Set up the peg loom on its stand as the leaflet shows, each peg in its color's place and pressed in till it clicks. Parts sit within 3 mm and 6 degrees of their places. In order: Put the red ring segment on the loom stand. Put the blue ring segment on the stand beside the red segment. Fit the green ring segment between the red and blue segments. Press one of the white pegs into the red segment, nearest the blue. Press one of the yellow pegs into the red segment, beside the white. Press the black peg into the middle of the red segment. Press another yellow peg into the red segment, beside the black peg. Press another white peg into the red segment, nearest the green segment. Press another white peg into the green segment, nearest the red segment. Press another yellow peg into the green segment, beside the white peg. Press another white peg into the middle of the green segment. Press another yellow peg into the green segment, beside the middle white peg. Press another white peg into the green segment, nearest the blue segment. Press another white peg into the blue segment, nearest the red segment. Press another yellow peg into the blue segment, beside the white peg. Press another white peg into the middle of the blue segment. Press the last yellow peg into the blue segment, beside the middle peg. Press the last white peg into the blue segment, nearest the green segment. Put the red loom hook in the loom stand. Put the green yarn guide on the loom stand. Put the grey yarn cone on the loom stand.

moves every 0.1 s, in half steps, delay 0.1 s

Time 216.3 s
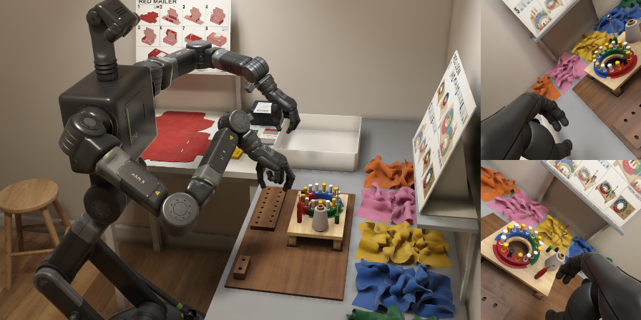C529 R519722609501600501598499478049t515515624i524579626m506579625r490540566l479540559e457710554 L532718698500600499407500538020t515471624i524436625m506435625r490460566l479461560e458671767

hold
hold
hold
hold
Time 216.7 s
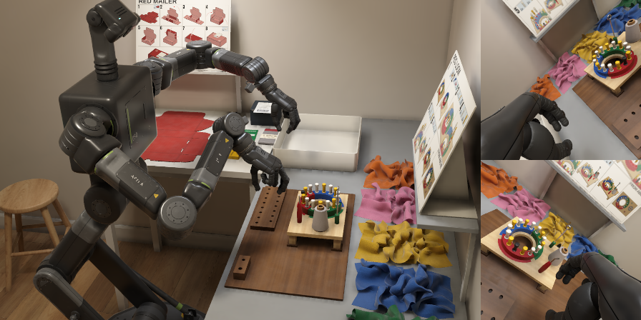C529 R516724610500600501598500478049t515515624i524579626m506579625r490540566l479540559e456712553 L532718698500600499407500538020t515471624i524436625m506435625r490460566l479461560e458671767

hold
hold
hold
hold
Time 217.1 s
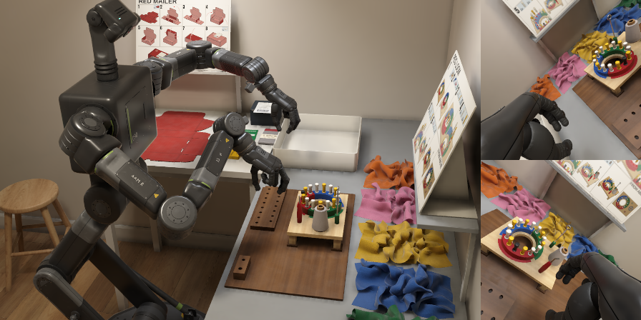C529 R516724610500600501598500478049t515515624i524579626m506579625r490540566l479540559e456712553 L532718698500600499407500538020t515471624i524436625m506435625r490460566l479461560e458671767

hold
hold
hold
hold
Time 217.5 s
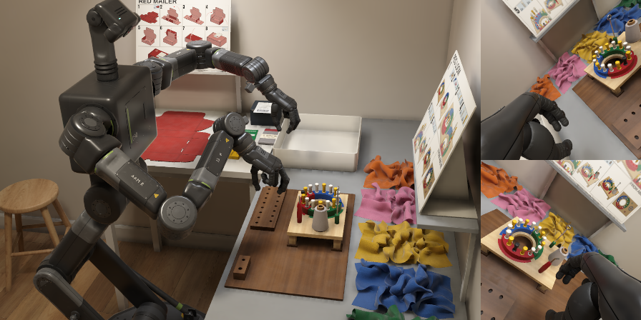C529 R516724610500600501598500478049t515515624i524579626m506579625r490540566l479540559e456712553 L532718698500600499407500538020t515471624i524436625m506435625r490460566l479461560e458671767

done
